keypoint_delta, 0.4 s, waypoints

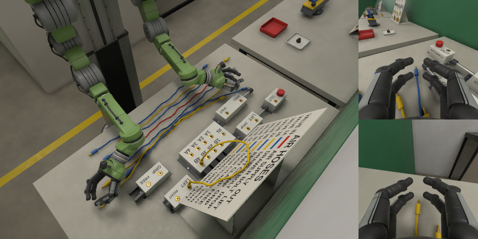R -301 855 247, -48 34 -81, -86 0 51, 20, tips 18 -18 146, 18 18 146, -18 18 146, -18 -18 147. L 261 848 795, 92 34 21, 23 0 -97, 20, tips 18 18 146, 18 -18 147, -18 -18 147, -18 18 147. Base. Camera 939, -1 83 56, 100 1 0

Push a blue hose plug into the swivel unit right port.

R510545512504502498496502502t500500500i500500500m500500500r500499499 L500500501501501495499501504t500499500i500500500m500500499r500500500 B500500500
